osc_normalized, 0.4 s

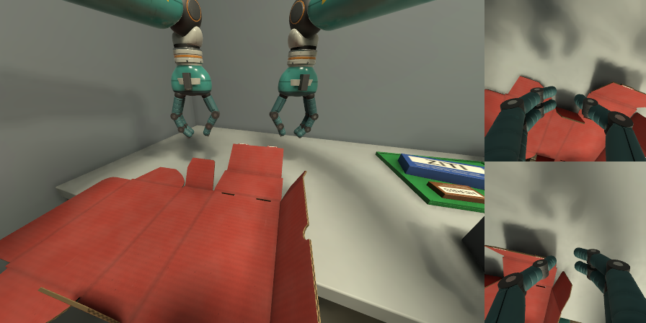R 619 -129 936, 1 0 -100, 3 -100 0, 26, tips 0 -22 145, 12 21 147, -12 22 147. L 612 118 938, 0 0 -100, 4 -100 0, 26, tips 0 22 145, 12 -21 146, -12 -21 147. Base. Head 0 28. Camera 199 0 1064, 88 0 -47, 0 -100 0

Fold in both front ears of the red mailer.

[-0.174, 0.107, 0.000, 0.085, -0.069, 0.043, 0.75, 0.000, 0.036, 0.000, 0.000, -0.034, 0.000, 0.000, -0.040, -0.001, -0.147, 0.020, -0.005, -0.064, -0.089, 0.069, 0.75, 0.000, -0.037, -0.001, 0.000, 0.040, -0.003, 0.000, 0.044, -0.001, 0.000, 0.000, 0.000, 0.000, 0.000]
